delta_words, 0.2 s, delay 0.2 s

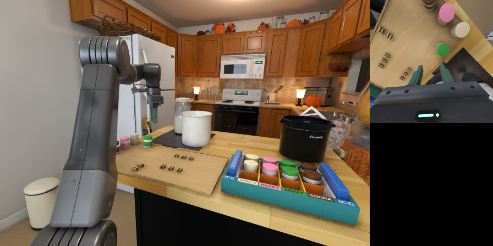R -147 176 851, 0 100 0, -36 0 93, 43. Base. Camera 337, 0 22 98, 100 -2 0

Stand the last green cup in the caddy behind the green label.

R left 36 down 53 away 32 tipaway 0 open 17 B500500500
